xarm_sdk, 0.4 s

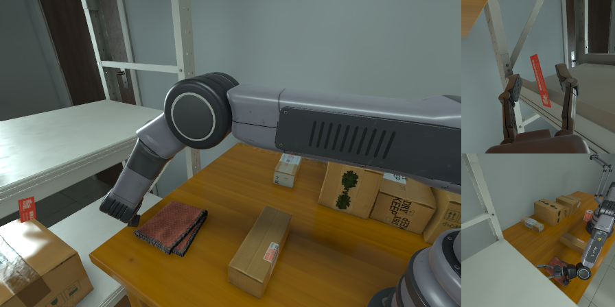R 514 424 104, 96 -12 -26, 9 99 -13, 46. Camera -54 335 436, 86 -24 -45, -26 -96 1
arm.set_servo_cartesian([513.6, 424.3, 103.9, -153.1, 73.2, -159.1])
arm.set_gripper_position(427)

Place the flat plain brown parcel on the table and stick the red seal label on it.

arm.set_servo_cartesian([520.7, 422.8, 101.2, -153.0, 73.7, -158.6])
